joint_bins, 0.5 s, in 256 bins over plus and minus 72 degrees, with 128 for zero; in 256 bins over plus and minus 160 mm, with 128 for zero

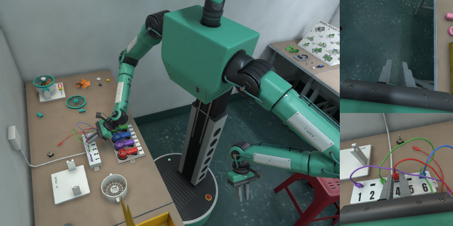R joints -3 42 -48 102 -34 -59 -86, 469 -318 77, 77 -26 -58, -31 -95 1, 14. L joints -12 79 -65 140 -3 -90 -29, 167 438 193, 20 51 -84, 93 -37 -1, 22. Torso joints 847. Base. Camera 795 531 1126, -54 -49 -69, -73 67 9

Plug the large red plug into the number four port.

129 128 128 127 128 129 128 0 128 128 128 128 128 128 128 51 128 128 128 128
